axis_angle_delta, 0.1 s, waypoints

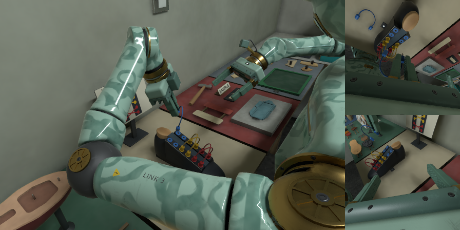R 440 -206 190, 41 75 -52, 87 -49 -2, 110. L 479 15 204, -17 -31 -93, 46 -86 20, 9. Base. Camera 127 432 549, 55 -63 -55, -77 -64 -3

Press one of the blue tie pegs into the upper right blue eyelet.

right position: 0.0 0.1 0.0; rotation: -0.63 0.69 -0.35 0.3
left position: 0.9 0.2 -4.5; rotation: -0.89 0.15 0.42 0.3; gripper: 0.0
base: 0.0 0.0 0.0
